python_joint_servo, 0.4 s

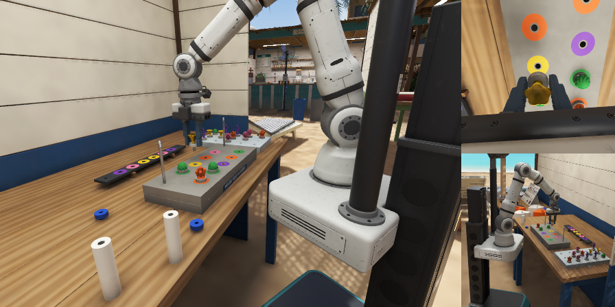R joints -44 15 116 0 49 -76, 379 309 126, 0 0 -100, -87 -50 0, 31. Torso joints 419. Base. Camera -263 633 314, 77 -56 -31, -59 -80 -2
arm.servo_j([-0.769, 0.264, 2.027, 0.000, 0.853, -1.326])
arm.gripper.move(0.031)
torso.move(0.419)
base.move(0.000, 0.000, 0.000)

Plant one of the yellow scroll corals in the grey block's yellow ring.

arm.servo_j([-0.767, 0.285, 2.038, 0.004, 0.819, -1.331])
arm.gripper.move(0.028)
